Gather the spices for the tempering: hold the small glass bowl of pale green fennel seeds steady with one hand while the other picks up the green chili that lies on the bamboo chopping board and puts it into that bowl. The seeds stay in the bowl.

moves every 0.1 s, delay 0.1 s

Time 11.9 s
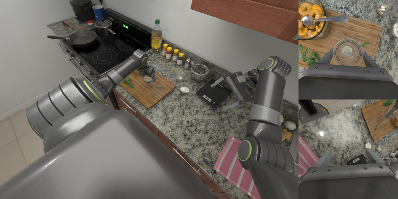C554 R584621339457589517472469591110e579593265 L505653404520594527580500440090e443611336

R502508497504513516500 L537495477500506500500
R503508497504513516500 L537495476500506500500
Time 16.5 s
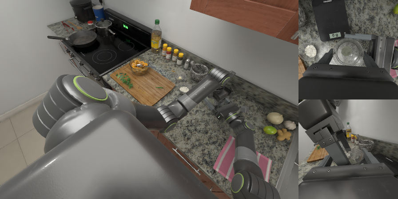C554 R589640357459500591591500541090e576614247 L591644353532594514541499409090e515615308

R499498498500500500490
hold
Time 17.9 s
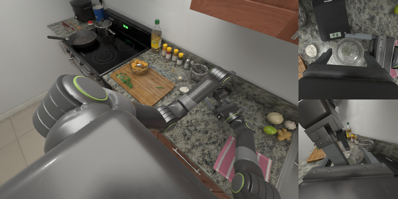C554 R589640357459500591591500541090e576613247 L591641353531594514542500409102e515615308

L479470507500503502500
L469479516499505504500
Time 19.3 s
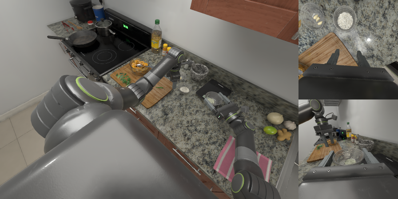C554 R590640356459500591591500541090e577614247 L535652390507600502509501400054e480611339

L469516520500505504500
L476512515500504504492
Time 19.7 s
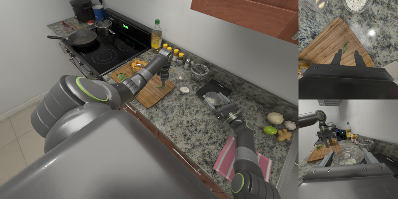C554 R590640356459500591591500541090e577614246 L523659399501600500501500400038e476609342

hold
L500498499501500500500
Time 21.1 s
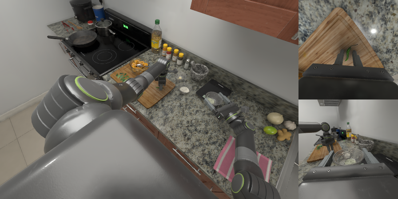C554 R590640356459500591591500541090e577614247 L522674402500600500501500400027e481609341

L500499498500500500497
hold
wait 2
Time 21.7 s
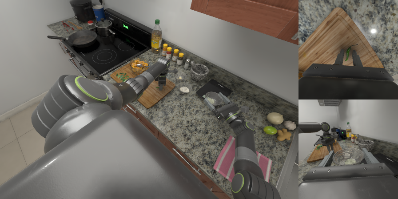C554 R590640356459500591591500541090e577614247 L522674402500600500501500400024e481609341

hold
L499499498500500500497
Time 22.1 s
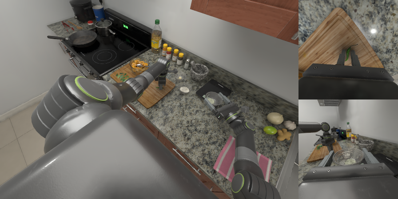C554 R590640356459500591591500541090e577614247 L522674402500600500501500400018e480609341

hold
L500499498500500500497
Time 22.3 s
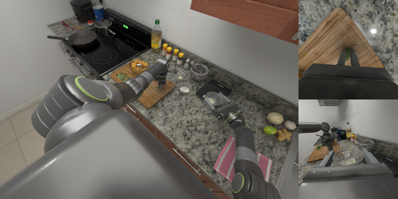C554 R590640356459500591591500541090e577613247 L522674401500600501501501400015e480609341

hold
L500499499500500500497
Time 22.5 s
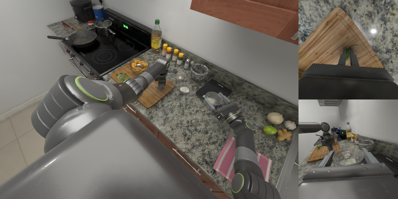C554 R590640357459500591591500541090e577614247 L522674401500600500501500400012e480609341

hold
L499499499501500500497
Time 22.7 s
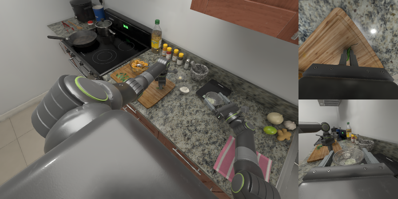C554 R590640357459500591591500541090e577613247 L522674401500600500501500400009e481609341

hold
hold
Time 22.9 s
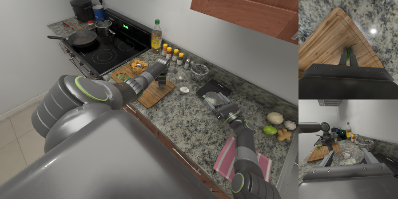C554 R590640357459500591591500541090e577613247 L522674401500600500501500400008e480609341

hold
hold
L501484498
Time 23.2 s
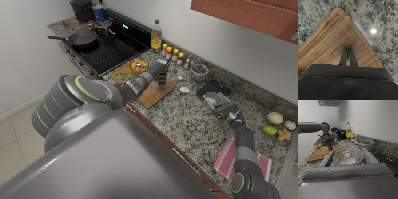C554 R590640357459500591591500541090e577613247 L522674402500600500501500400008e480609341

L503469496500499499500
L514463489500497498500
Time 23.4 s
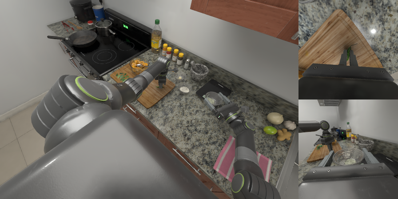C554 R590640356459500591591500541090e577613247 L522668401501600500501500400008e478609341

L525463481501496497500
L535465475501495495500
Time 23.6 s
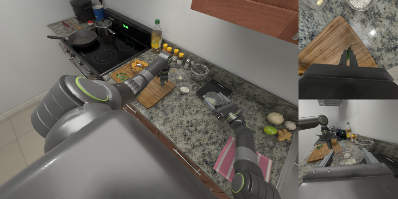C554 R590640356459500591591500541090e577614246 L528660397503600501504501400008e479610340

L539470472501493494500
L540472472501493494500
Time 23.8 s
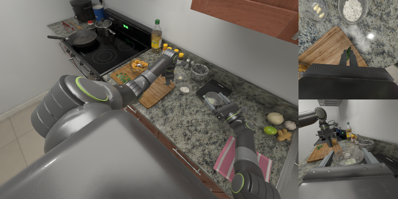C554 R590640356459500591591500541090e577614247 L537653392507600503510502401008e482612338

L540473472501493494500
L541474472501493494500
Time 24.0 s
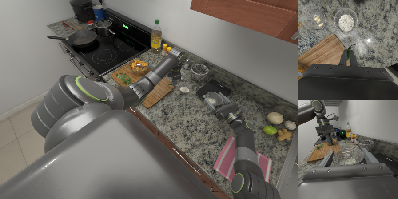C554 R590640356459500591591500541090e577614247 L545647386512599504515502401008e486612335

L542476471501493494500
L542478470501493494500
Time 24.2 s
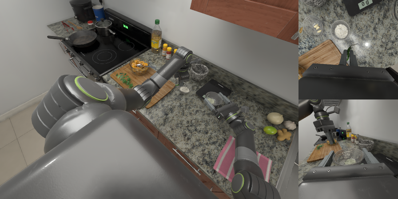C554 R589640356459500591591500541090e577614247 L555642380516599506521502402008e493613332

L543481469501493494500
L544483469501493494500
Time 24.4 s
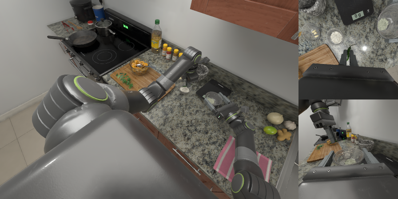C554 R589640356459500591591500541090e576614247 L564638373520598507526502404008e499613328

L544485469501493494500
L544487469501493493500
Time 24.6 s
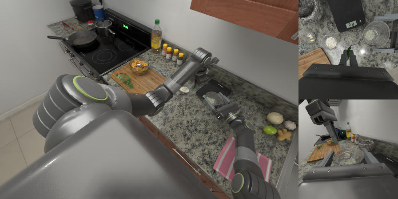C554 R589640357459500591591500541090e576614247 L574635367524597509532501405008e507613323

L542489471502493493500
L534500476501494495500
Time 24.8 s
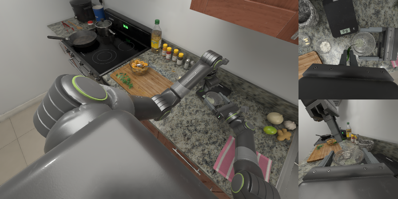C554 R589640357459500591591500541090e576614247 L584633360529595512537500407008e513612317

L525511482501495496500
L513518490
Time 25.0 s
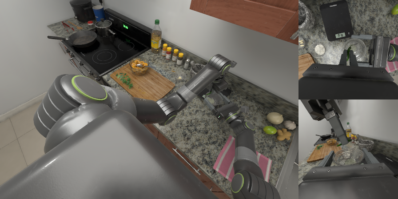C554 R589640357459500591591500541090e576614247 L590635357531594514541500409008e516613313

L503521496
L499519499
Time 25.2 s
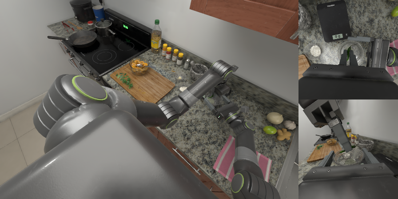C554 R589640357459500591591500541090e576614247 L591640356531594514541500409008e516614311

L498516499
L499508499
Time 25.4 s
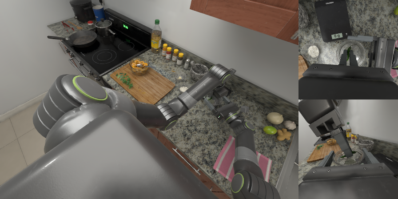C554 R589640357459500591591500541090e576614247 L591644356531594514541500409008e515615309

L499502499
hold
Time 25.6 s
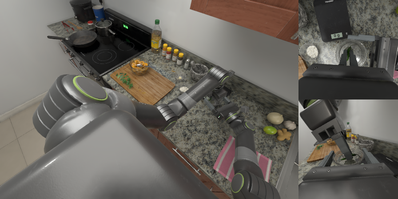C554 R589640357459500591591500541090e576614247 L591644356531594514541500409008e515615309

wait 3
L498499499
hold
L498500499
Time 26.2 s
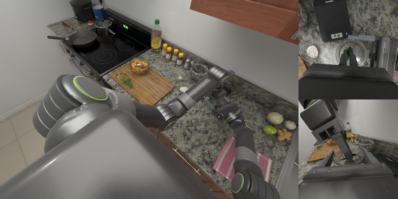C554 R589640357459500591591500541090e576614247 L591644356532594514541500409008e515615309

hold
hold
L498500499500500500512
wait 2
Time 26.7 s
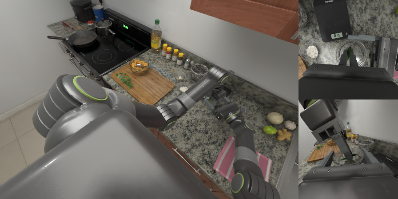C554 R589640357459500591591500541090e576614247 L591645356532594514541499409008e514615310

L499499499
L500497499
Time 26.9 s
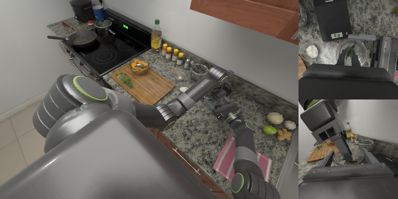C554 R589640357459500591591500541090e576614247 L591645356531594514541500409020e514615310

L499489498
L498481498
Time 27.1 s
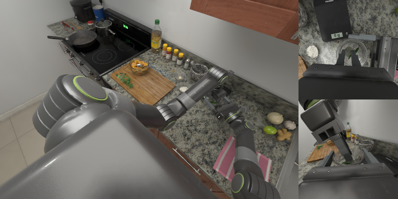C554 R589640357459500591591500541090e576614247 L591644356531594514541500409020e515615310

L497477497
L496479496500500500510
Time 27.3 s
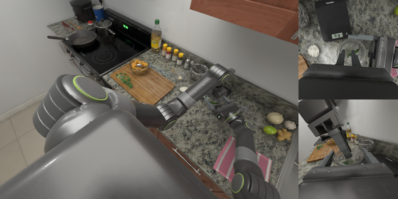C554 R589640357459500591591500541090e576614247 L590639356531594514541500409020e515614310

L496488493
L497498491500500501540
